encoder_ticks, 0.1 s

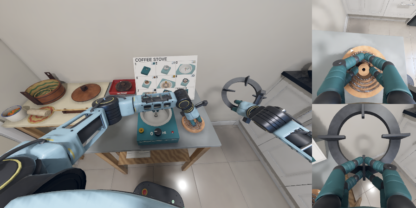R joints 41 69 -50 120 25 -62 155, 579 -321 149, 81 -13 -58, -16 -99 0, 0, tips 19 -8 131, 19 7 130, -19 8 130, -19 -7 130. L joints 67 11 -81 79 68 -56 88, 514 -127 52, 20 -52 -83, -93 -36 0, 0, tips 18 6 130, 19 -6 130, -19 -19 131, -19 19 130. Torso joints 712. Base. Head 14 48. Camera 130 17 560, 65 16 -74, 24 -97 0
2517,2835,1484,3409,2338,1340,3812,0,19,-8,131,19,7,130,-19,8,130,-19,-7,130,2809,2168,1129,2952,2820,1407,3046,0,18,6,130,19,-6,130,-19,-19,131,-19,19,130,712,0,0,2048,2208,2594

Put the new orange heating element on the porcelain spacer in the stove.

2516,2836,1485,3412,2332,1341,3816,0,19,22,111,19,-36,85,-19,-35,89,-19,36,90,2805,2168,1129,2950,2822,1409,3043,0,19,-14,118,19,23,110,-19,13,113,-19,-13,113,711,0,0,2048,2207,2594
